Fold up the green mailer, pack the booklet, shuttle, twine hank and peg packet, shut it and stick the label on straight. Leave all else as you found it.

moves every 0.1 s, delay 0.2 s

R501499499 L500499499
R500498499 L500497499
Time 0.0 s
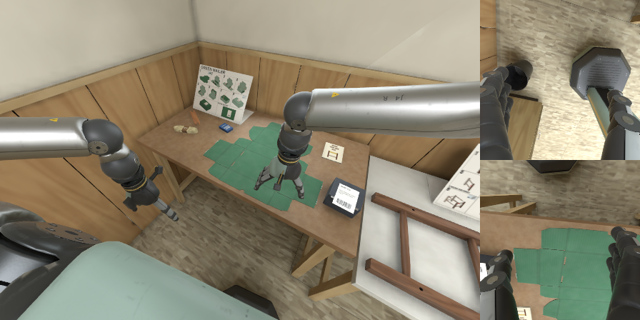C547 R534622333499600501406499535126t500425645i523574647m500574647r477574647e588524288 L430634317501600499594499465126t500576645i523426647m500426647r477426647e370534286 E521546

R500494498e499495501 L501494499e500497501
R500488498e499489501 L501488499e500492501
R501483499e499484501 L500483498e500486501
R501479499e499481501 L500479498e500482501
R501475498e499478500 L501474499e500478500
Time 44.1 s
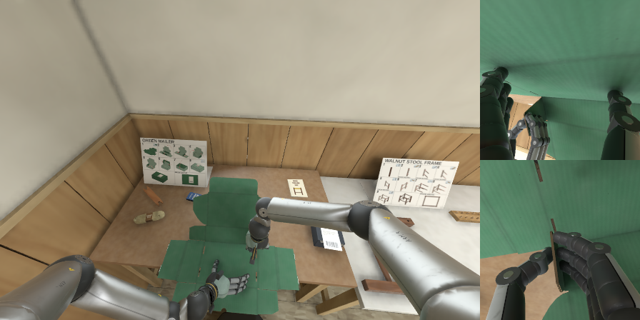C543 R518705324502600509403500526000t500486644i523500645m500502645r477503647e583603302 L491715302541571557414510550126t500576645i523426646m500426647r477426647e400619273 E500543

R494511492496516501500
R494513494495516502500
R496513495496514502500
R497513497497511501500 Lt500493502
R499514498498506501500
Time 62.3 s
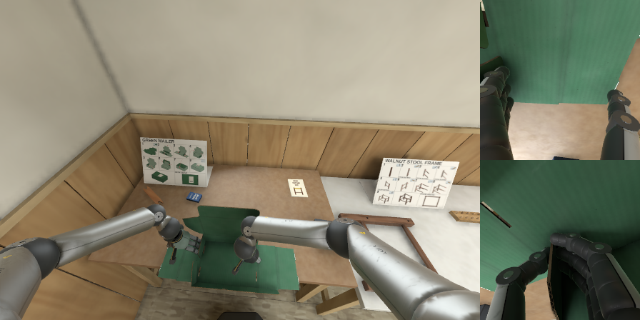C543 R514715319514597521417500555000t500485645i523497642m500501645r477502646e572614296 L438713324501599510400500506126t500576645i523426647m500426647r477429648e386604276 E500543

L524501500i500501500r500494498
L521502503r500495498
L517501504r500496498
L511500503
hold
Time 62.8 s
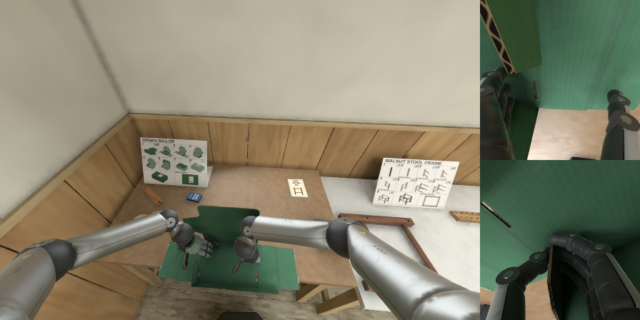C543 R513715319514597521417500555000t500485645i523497642m500501645r477502646e572614296 L451714324501599512400500507126t500576645i523426646m500426647r477426647e393609279 E500543

hold
hold
R504509497507500495500 L486497498t500497500i500504500m500504500r500504500
R503507496511500492500 L473495497499500500500t500493500i500508500m500507500r500508501
R504507496509500494500 L467496498t500490500i500510500m500510500r500511501e481485494
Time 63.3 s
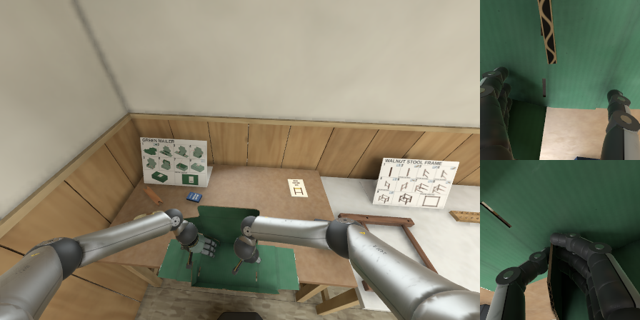C544 R513715319516596523417500555000t500485645i523497641m500501645r477502646e570614296 L450714324500599512400500507126t500575645i523427647m500427647r477425646e392608279 E500543

L468496500t500490499i500510500m500510500r500511500e483486494
L467495497501500500500t500491499i500510500m500510500r500511500
L466495489503500500500t500493500i500510500m500510500r500511500
R505508498 L467497478505500500500t500494500i500511500m500511500r500511500
L470498468505500499500t500494500i500511500m500511500r500511500
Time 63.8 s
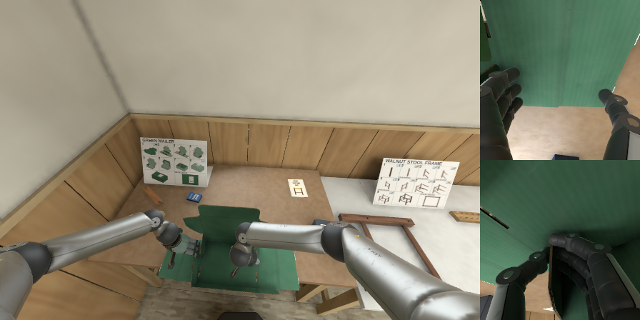C544 R513715318519594530417499556000t500484645i523496641m500500645r477501646e569616294 L432712321501599513400500507100t500561645i523444647m500443647r477443647e380601271 E500543

L473499463506500499500t500493499i500512500m500511500r500511500
L474500461506500499500t500492499i500512500m500511500r500511500
L478504459507500498500t500491500i500511500m500511500r500511500
L483508458508501495500t500491500i500505500m500505500r500505500
L487512457510502492500t500490500i500504500m500505500r500505500
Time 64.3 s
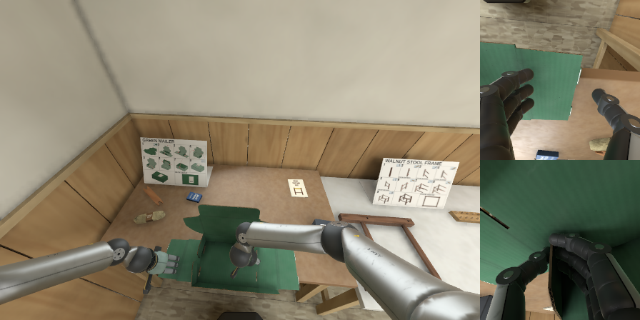C544 R513715319519594530417500556000t500484645i523496641m500500645r477501646e569616295 L417712303503597524400501507074t500552645i523461647m500460647r477459647e367591253 E500543

L490516458512503491500t500490500i500502500
L493523467513504489500t500499500i500501500m500501500r500501500
L497528481513505488500t500493499i500505499m500506499r500506499
L502534495512505489500t500499500i500501500m500501500r500501500
L506535507510505490500t500496500e520536503
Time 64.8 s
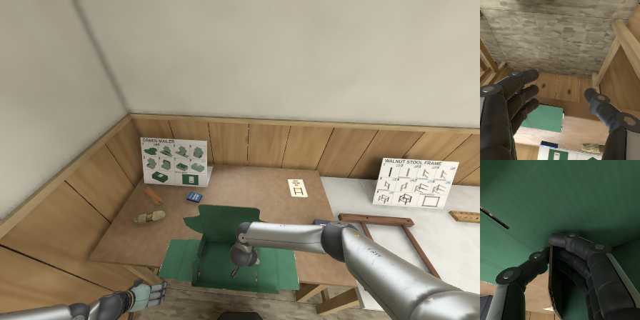C543 R513715319519594530417499556000t500484645i523496641m500500645r477501646e569616295 L412722285521588542402516515060t500542645i523465647m500464647r477464647e365591240 E500543

L507531515508504492500t500490499i500503500m500503500r500503500e521534507
L507523519506504494500t500497500i500499500m500499500r500499500
L507514522504503496500
L505504523502501498500
L503490517501501499500
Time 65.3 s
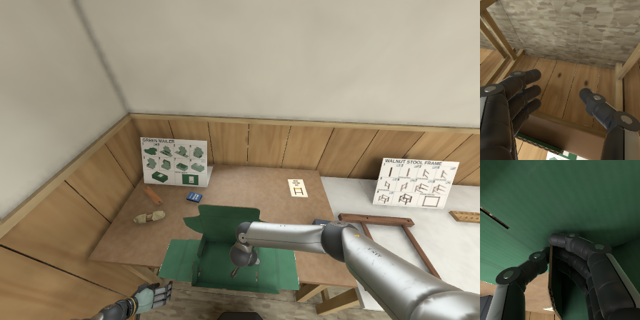C543 R513715319519594530417500556000t500484645i523496641m500500645r477501646e569616295 L416736293536578551407527525052t500536645i523466646m500466647r477466647e374607243 E500543

L500478508
L499472502500500500500
L500470501
L503471500
L507471500499500500500
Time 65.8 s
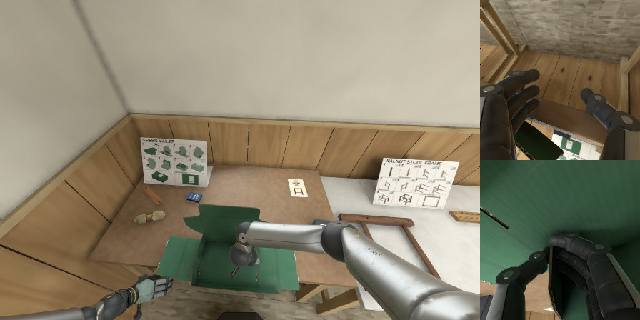C543 R513715319519593530417500556000t500484645i523496641m500500645r477501646e569616295 L416726298537577552407527526054t500537645i523465646m500465647r477464647e369599244 E500543

L511471499498500499500
L511473499
L508482500
hold
hold
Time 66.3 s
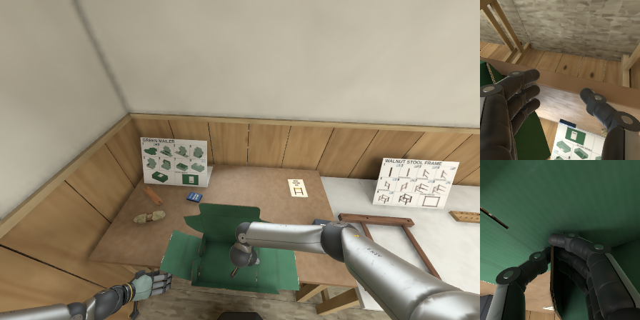C543 R513715319520593530417500556000t500484645i523496641m500500645r477501646e569616295 L420713297538578551408528526054t500537645i523465646m500465647r477465647e364589242 E500543

hold
L507491506496499501500t500503500i500496500m500497500r500496500
L513482513493499503500t500507500i500493500m500493500r500491499
L514478519493499503500t500510500i500490500m500490500r500486499
L510481517492499502500t500512500i500489500m500489500r500483499
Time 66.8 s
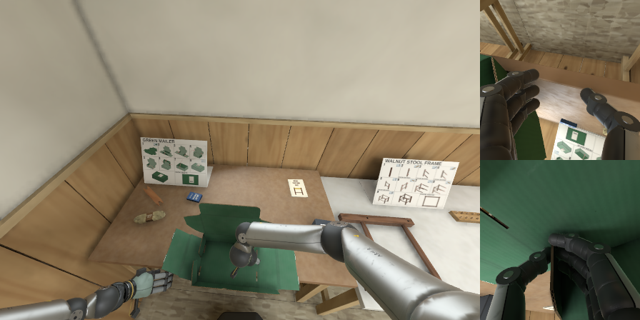C543 R514715319520593530417500556000t500484645i523495641m500500645r477501646e569616295 L422709300536580547407528524059t500539645i523462647m500462647r477462647e363586243 E500543

L505486511491495500500t500512500i500488500m500488500r500482499
L502491505489491499500t500513500i500488500m500488500r500481498
L501495500488488497500t500513500i500488500m500488500r500482498
L500496499488487496500m500491500r500485498
L501497496487486496500i500495500
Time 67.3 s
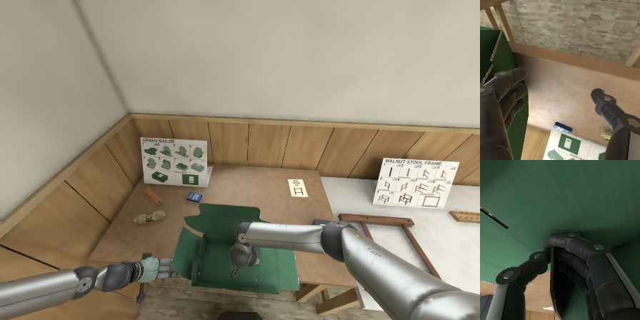C543 R513715319520593530417500556000t500484645i523495641m500500645r477501646e569616295 L424703305532587536406532507094t500556645i523444647m500445647r477437645e362583246 E500543

L503497496487486497500r500496499
L506496495487487497500r500500499
L508494495487487496500r500507502e502499510
L509493496488486496500r500509502
L510493496488486497500t500501500i500498499r500509502
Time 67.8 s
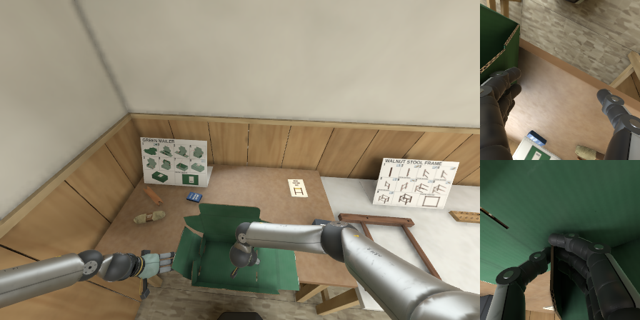C543 R513715319520593530417500556000t500484645i523495641m500500645r477501646e569616295 L425702302532592523410537475103t500561645i523441647m500440647r477431644e362582249 E500543

L513493495489486496500i500497499
L517492495490484496500
L521491495492483496500
L524490495494483496500i500497499
L524491494494483496500i500496499
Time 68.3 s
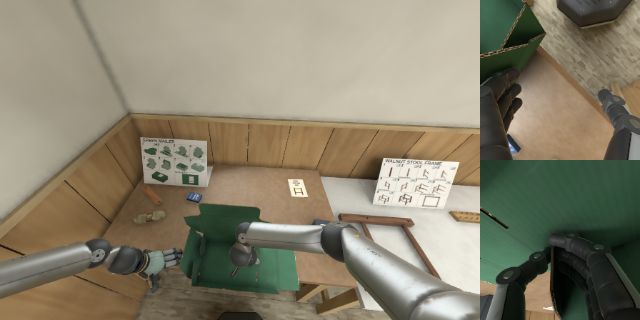C543 R513715319520593530417500556000t500484645i523495641m500500645r477501646e569616295 L433698300534593514425536444105t500562645i523441647m500440647r477439646e363583252 E500543

L524492495495482496500
L524495497497482496500
L524499496498482496500
L525500496499482496500
L526501497499482497500i500494500
